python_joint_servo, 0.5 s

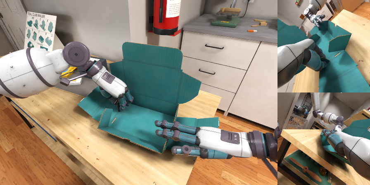R joints 36 43 -25 88 110 -77 -87, 574 -222 3, -2 46 -89, -6 88 46, 36, tips 72 128 92, 38 179 118, 6 190 125. L joints 48 34 -39 102 66 -67 -53, 648 76 27, 22 -3 -97, -5 100 -4, 0, tips 21 -49 153, 30 -66 154, 5 -67 154. Torso joints 501. Base. Camera 298 -211 441, 68 39 -62, 47 -88 -3
right.servo_j([0.627, 0.750, -0.431, 1.542, 1.917, -1.345, -1.522])
right.gripper.move(0.036)
right.move_thumb(0.072, 0.128, 0.092)
right.move_index(0.038, 0.179, 0.118)
right.move_middle(0.006, 0.190, 0.125)
left.servo_j([0.832, 0.599, -0.684, 1.788, 1.151, -1.161, -0.932])
left.gripper.move(0.000)
left.move_thumb(0.021, -0.049, 0.153)
left.move_index(0.030, -0.066, 0.154)
left.move_middle(0.005, -0.067, 0.154)
torso.move(0.501)
base.move(0.000, 0.000, 0.000)

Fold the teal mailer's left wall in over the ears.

right.servo_j([0.707, 0.698, -0.463, 1.446, 1.891, -1.377, -1.520])
right.gripper.move(0.034)
right.move_index(0.037, 0.177, 0.120)
right.move_middle(0.006, 0.190, 0.126)
left.servo_j([0.831, 0.595, -0.687, 1.772, 1.151, -1.157, -0.943])
left.move_thumb(0.024, -0.074, 0.143)
left.move_index(0.029, -0.049, 0.147)
left.move_middle(0.006, -0.059, 0.150)
